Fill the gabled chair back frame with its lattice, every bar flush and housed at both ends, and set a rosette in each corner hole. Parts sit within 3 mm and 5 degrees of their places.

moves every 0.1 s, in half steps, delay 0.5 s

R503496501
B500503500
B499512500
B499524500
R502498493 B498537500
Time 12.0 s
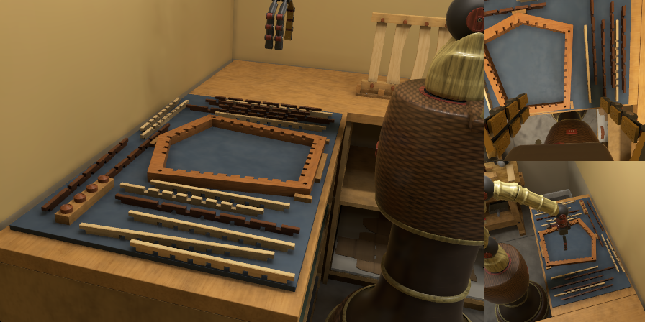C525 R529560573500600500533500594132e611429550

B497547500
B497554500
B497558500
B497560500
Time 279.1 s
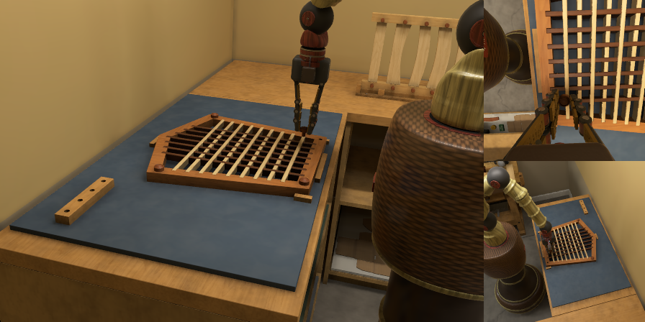C525 R553607552499600499403500526021e590445522

hold
hold
hold
hold
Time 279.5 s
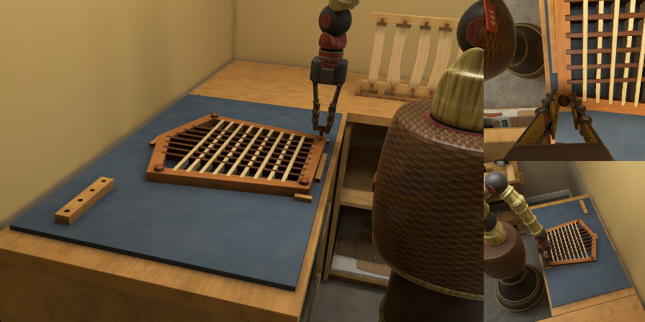C525 R561610558501600500404501526021e592446526

R500498500
hold
hold
R502498499
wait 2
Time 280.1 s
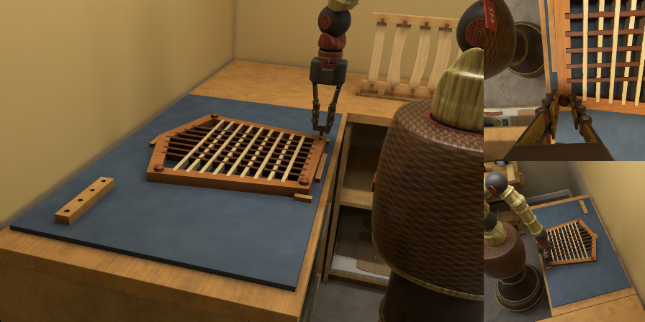C525 R561610558501600500403501526021e592446526

R503498501
R501500504
R502502508
R503504510
R505504509
R504506505
R503506501
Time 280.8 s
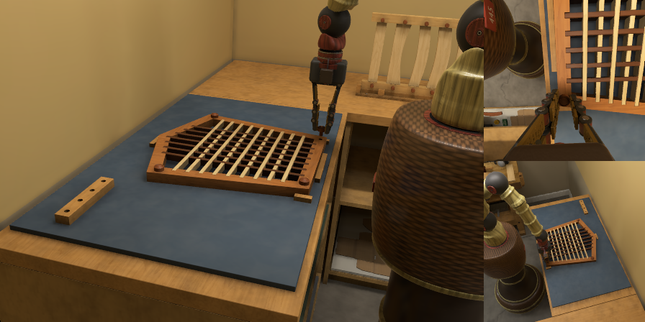C525 R561610559501600500403501526021e592446527

R502506499
R502504499501500502500
R502506499
R501506497
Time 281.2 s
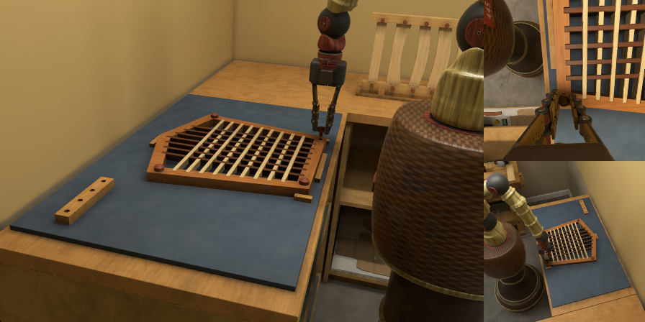C525 R561611561501600500404501526021e591448528

R501508497
R501510497
R501514497
R500498500500500500500
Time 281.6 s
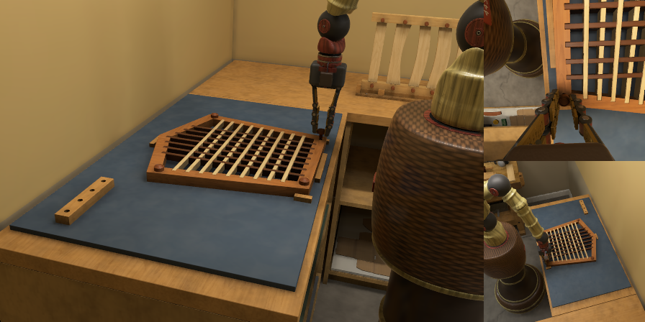C525 R561613561500600500403500526021e590449529

hold
R502498499
hold
hold
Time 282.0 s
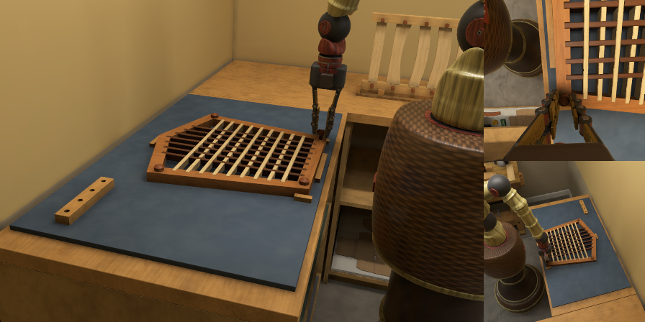C525 R561614561500600501404500526021e590449530

hold
hold
R501498497
R499500498
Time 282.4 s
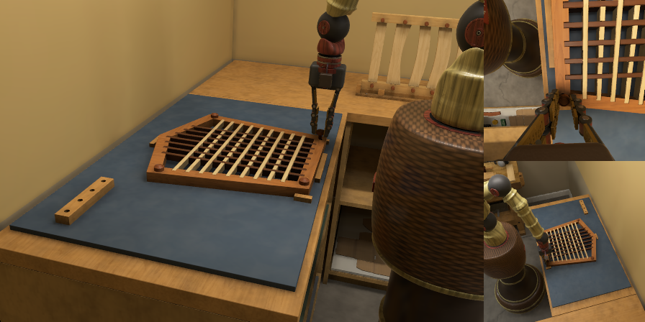C525 R561614561500600501403500526021e590449529

hold
R499500496
R501500496
R503502495
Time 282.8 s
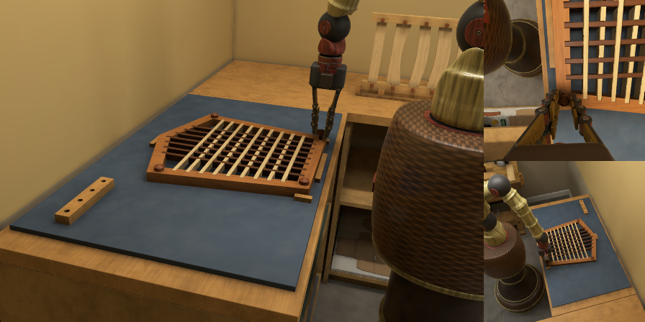C525 R561614561500600501404500526021e590449529

R505502494498500501500
R507502496
R508502498
R505500503
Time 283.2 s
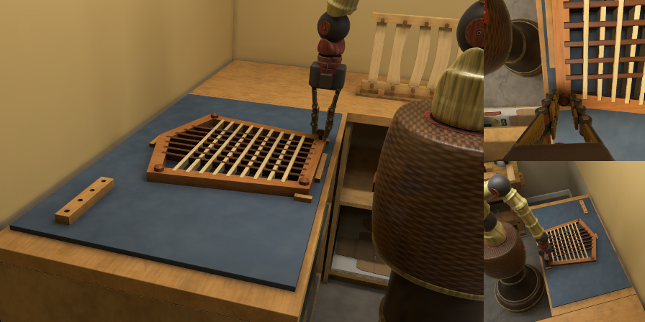C525 R561614561501600501404500526021e590449529

R504498505
hold
R500498506
R497498505
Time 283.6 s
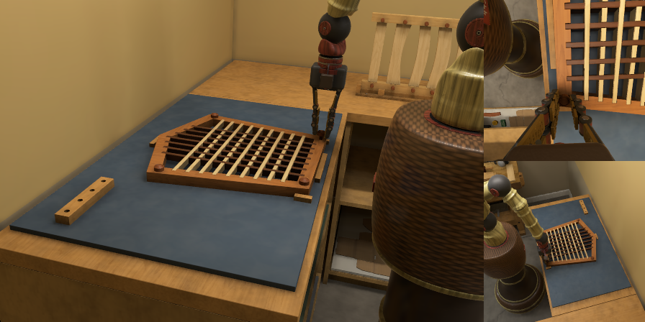C525 R562614561500600500403500526021e590449530

R497498503
R496498501
R495498497
R497498497
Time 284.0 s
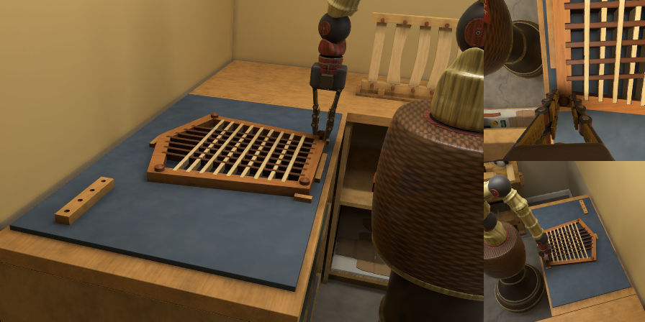C525 R562614561500600499404500526021e590449530

R499498496
R502500499
R502502499
R502506499
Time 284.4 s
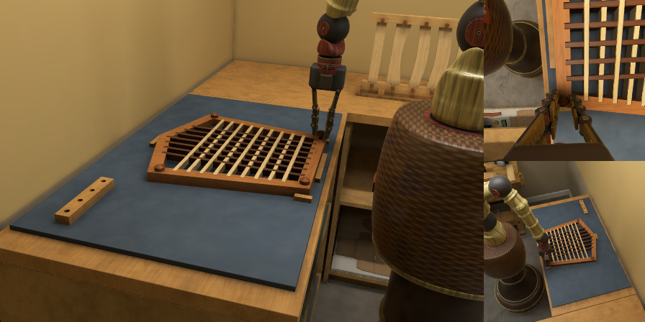C525 R561614561501600500404501526021e589450530

R502506499
R502506499
R502506499
R502506499
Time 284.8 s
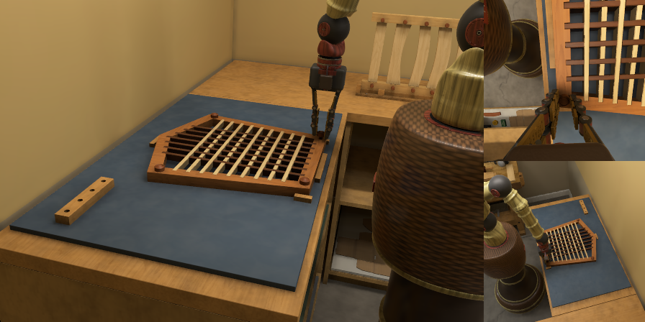C525 R561615561501600500403501526021e589450530

R502504499
hold
hold
R502498499
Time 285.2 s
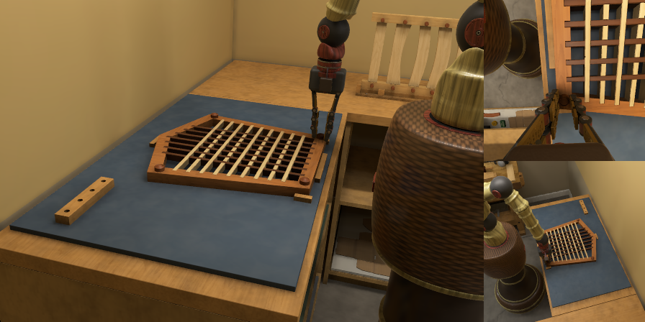C525 R562617561501600500404501526021e589451531

hold
hold
hold
hold
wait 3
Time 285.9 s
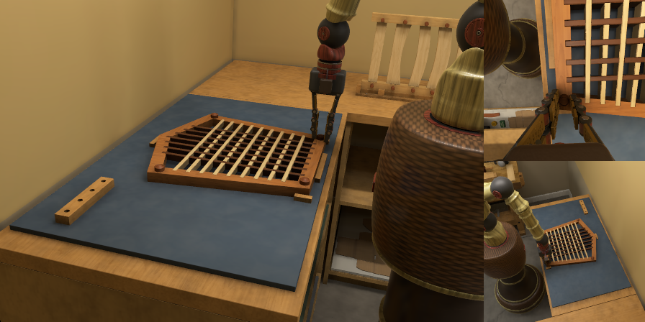C525 R562617561500600500404500526021e588451532

R502496499500500500519
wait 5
R501498497
hold
hold
R502492499
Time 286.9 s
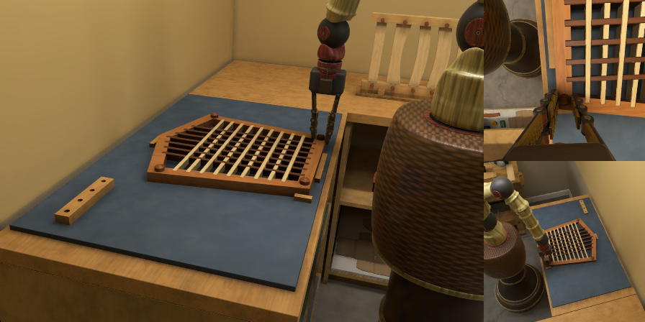C525 R562617561501600500404501526033e589451532

R502482499
R500458500
R499436498
R501418497
R503412495
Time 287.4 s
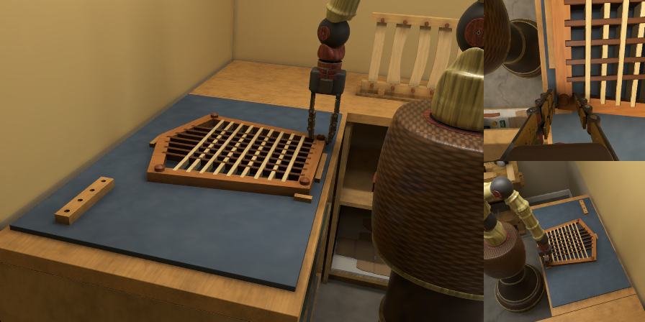C525 R562617561500600500404500526040e589451532

R501410497
R499412498
R499420498
R501432497497502499500
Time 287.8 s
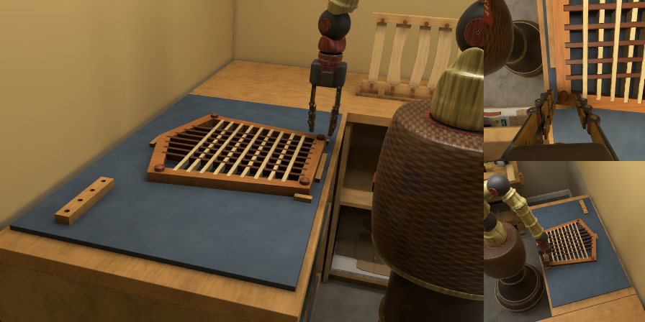C525 R561608561500600500404500526040e595444525

R501454497
R500474500
hold
R502496499
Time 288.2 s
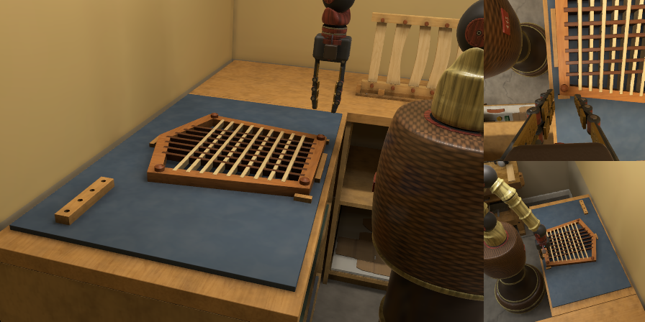C525 R561591561500600501404500526040e604435515

hold
hold
hold
hold
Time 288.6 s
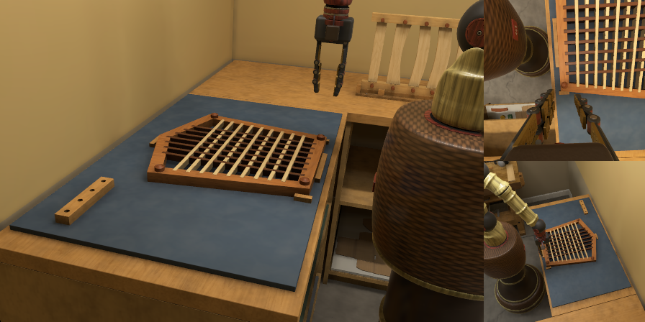C525 R561583560501600500404501527040e607433512

hold
hold
hold
hold
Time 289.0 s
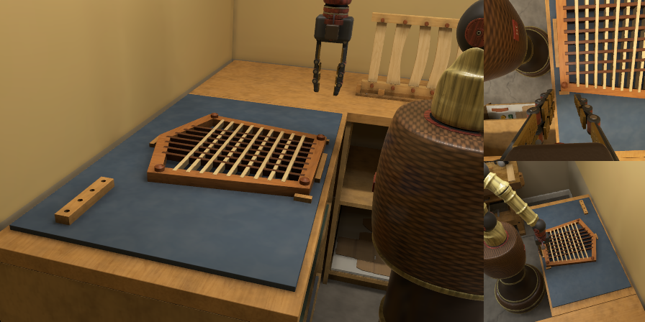C525 R562583560501600499404501527040e607433512

hold
hold
hold
hold
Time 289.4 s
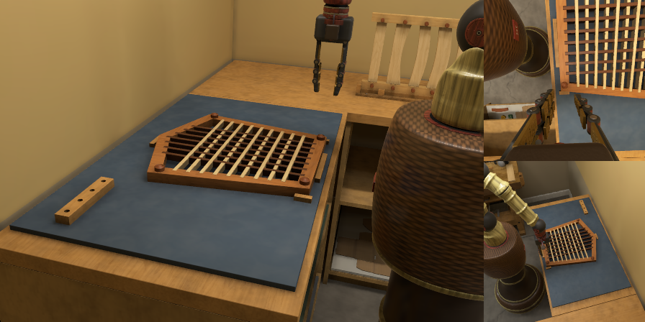C525 R561583560501600499404501527040e607433512

hold
hold
hold
hold
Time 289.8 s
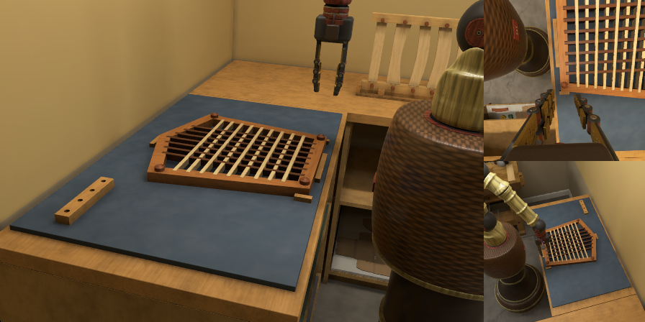C525 R562583560501600499404501527040e607433512

done
